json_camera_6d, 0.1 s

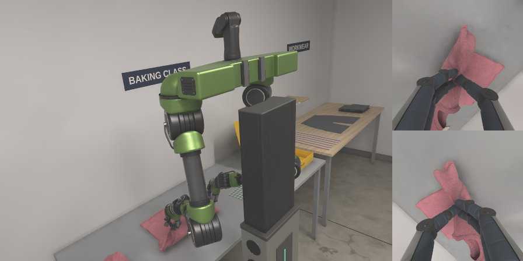R 84 421 1563, -20 84 50, 34 53 -77, 0, tips 0 -5 146, 12 4 147, -12 6 147. L -125 505 1388, -7 79 61, -90 -31 31, 0, tips 0 4 146, 12 -7 147, -12 -6 148. Base. Camera 1040, -10 -94 -32
{"right": {"position": [0.084, 0.421, 1.563], "rotation": [0.920, -0.015, 0.392, 0.338, 0.535, -0.774], "gripper": 0.000, "thumb": [0.000, -0.005, 0.146], "index": [0.012, 0.004, 0.147], "middle": [-0.012, 0.006, 0.147]}, "left": {"position": [-0.125, 0.505, 1.388], "rotation": [-0.436, 0.523, -0.732, -0.897, -0.315, 0.310], "gripper": 0.000, "thumb": [0.000, 0.004, 0.146], "index": [0.012, -0.007, 0.147], "middle": [-0.012, -0.006, 0.148]}, "base": [0.000, 0.000, 0.000]}

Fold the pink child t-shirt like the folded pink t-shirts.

{"right": {"position": [0.120, 0.455, 1.530], "rotation": [0.904, -0.001, 0.428, 0.344, 0.597, -0.725], "gripper": 0.000, "thumb": [0.000, 0.020, 0.131], "index": [0.012, -0.016, 0.137], "middle": [-0.012, -0.014, 0.137]}, "left": {"position": [-0.089, 0.538, 1.356], "rotation": [-0.464, 0.537, -0.704, -0.877, -0.391, 0.279], "gripper": 0.000, "thumb": [0.000, -0.021, 0.131], "index": [0.012, 0.013, 0.137], "middle": [-0.012, 0.015, 0.137]}, "base": [0.000, 0.000, 0.000]}
